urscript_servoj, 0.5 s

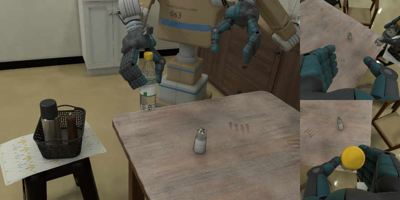R joints 76 -2 47 28 -83 62, 767 111 927, 34 46 -82, 82 -57 1, 52, tips 0 -41 180, 43 36 184, 14 36 184, -14 36 184, -43 36 183. L joints 40 60 120 57 -101 125, 596 360 1033, 65 -1 -76, -1 -100 0, 89, tips 0 59 180, 43 -56 184, 14 -56 184, -14 -56 184, -43 -56 184. Torso joints 390. Camera 1611 525 1369, -79 -37 -49, -45 89 4
servoj([1.3335, -0.0359, 0.8142, 0.4917, -1.4439, 1.0790]) # right
rq_move(171) # right
set_thumb([0.000, -0.041, 0.180]) # right
set_index([0.043, 0.036, 0.184]) # right
set_middle([0.014, 0.036, 0.184]) # right
set_ring([-0.014, 0.036, 0.184]) # right
set_little([-0.043, 0.036, 0.183]) # right
servoj([0.6958, 1.0481, 2.0890, 0.9869, -1.7625, 2.1757]) # left
rq_move(110) # left
set_thumb([0.000, 0.059, 0.180]) # left
set_index([0.043, -0.056, 0.184]) # left
set_middle([0.014, -0.056, 0.184]) # left
set_ring([-0.014, -0.056, 0.184]) # left
set_little([-0.043, -0.056, 0.184]) # left
set_torso([0.390])

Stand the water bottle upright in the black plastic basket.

servoj([1.1593, 0.1201, 1.0906, 0.5469, -1.5805, 1.0915]) # right
rq_move(194) # right
set_thumb([0.000, -0.017, 0.172]) # right
set_index([0.043, 0.025, 0.181]) # right
set_middle([0.014, 0.024, 0.181]) # right
set_ring([-0.014, 0.024, 0.181]) # right
set_little([-0.043, 0.025, 0.181]) # right
servoj([0.6935, 1.0507, 2.0879, 0.9885, -1.7591, 2.1755]) # left
rq_move(109) # left
